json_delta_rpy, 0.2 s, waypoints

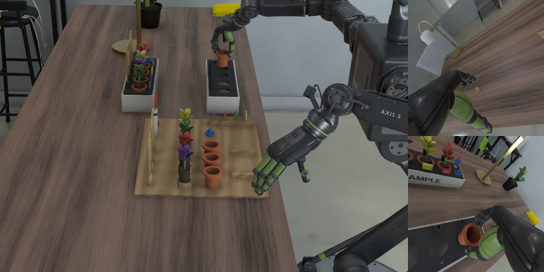R 446 -649 139, 0 0 -100, 71 -70 0, 49, tips 15 14 124, 24 78 125, 6 78 125, -10 43 56, -22 42 51. L 367 420 259, 0 0 -100, -96 -26 0, 96, tips 15 12 123, 21 -106 124, 4 -106 125, -13 -107 122, -28 -104 102. Base. Camera 576 1563 1008, -3 -87 -49, -100 1 3

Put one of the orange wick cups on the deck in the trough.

{"right": {"position": {"x": -0.3, "y": -3.6, "z": -2.6}, "rotation": {"roll": -0.3, "pitch": -0.1, "yaw": -0.1}, "grip": 0.36, "thumb": {"thumb_x": 2.0, "thumb_y": 15.0, "thumb_z": -2.0}, "index": {"index_x": -1.0, "index_y": -8.6, "index_z": -1.0}, "middle": {"middle_x": 0.0, "middle_y": -7.6, "middle_z": -1.7}, "ring": {"ring_x": -0.2, "ring_y": 0.3, "ring_z": -0.1}, "little": {"little_x": 0.4, "little_y": 0.0, "little_z": -0.1}}, "left": {"position": {"x": -0.2, "y": 0.4, "z": -0.1}, "rotation": {"roll": -0.1, "pitch": 0.0, "yaw": 0.0}}, "base": {"forward": -0.1, "left": -0.1, "turn_left": 0.0}}
